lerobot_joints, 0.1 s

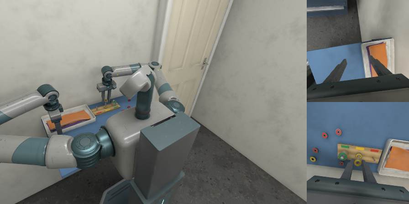R joints 100 27 -94 106 -92 86 -101, 608 -81 888, 17 0 -98, 0 100 0, 31. L joints 97 61 -82 137 92 -94 -14, 461 285 911, 17 0 -99, 98 1 17, 90. Torso joints 576. Base. Camera -339 334 1620, 59 -57 -57, -62 -77 14
{"right_j1.pos": 99.6, "right_j2.pos": 27.0, "right_j3.pos": -94.5, "right_j4.pos": 106.3, "right_j5.pos": -91.8, "right_j6.pos": 85.6, "right_j7.pos": -100.7, "right_grip.pos": 24, "left_j1.pos": 96.5, "left_j2.pos": 61.4, "left_j3.pos": -82.4, "left_j4.pos": 136.7, "left_j5.pos": 92.0, "left_j6.pos": -94.3, "left_j7.pos": -14.4, "left_grip.pos": 70, "t1.pos": 575.9, "forward.pos": 0.0, "left.pos": 0.0, "turn_left.pos": 0.0}

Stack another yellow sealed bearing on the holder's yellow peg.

{"right_j1.pos": 99.2, "right_j2.pos": 26.6, "right_j3.pos": -94.7, "right_j4.pos": 106.1, "right_j5.pos": -92.3, "right_j6.pos": 85.3, "right_j7.pos": -100.4, "right_grip.pos": 19, "left_j1.pos": 96.5, "left_j2.pos": 61.4, "left_j3.pos": -82.4, "left_j4.pos": 136.7, "left_j5.pos": 92.0, "left_j6.pos": -94.3, "left_j7.pos": -14.4, "left_grip.pos": 70, "t1.pos": 575.9, "forward.pos": -0.1, "left.pos": 0.1, "turn_left.pos": 0.0}
